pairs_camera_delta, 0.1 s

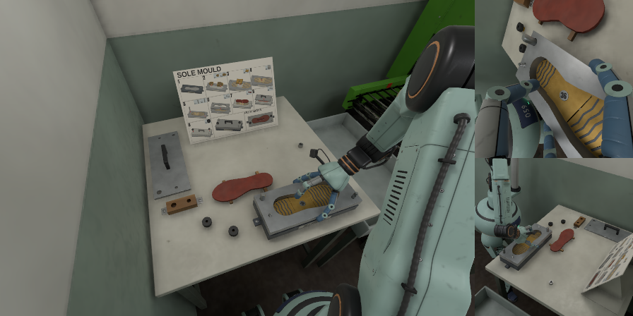R 214 126 680, -67 64 39, 67 28 69, 108, tips 0 -34 146, 70 26 148, -72 28 146. Base. Head -19 50. Camera 1526, 0 -65 -76

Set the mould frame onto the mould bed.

position x=+1 y=+4 z=+5 rotation rx=+0.3 ry=+0.3 rz=-0.2 grip=-15 thumb thumb_x=+0 thumb_y=+0 thumb_z=+1 index index_x=-47 index_y=-12 index_z=+2 middle middle_x=+47 middle_y=-13 middle_z=+3 | base forward=+0 left=+0 turn_left=+0.0
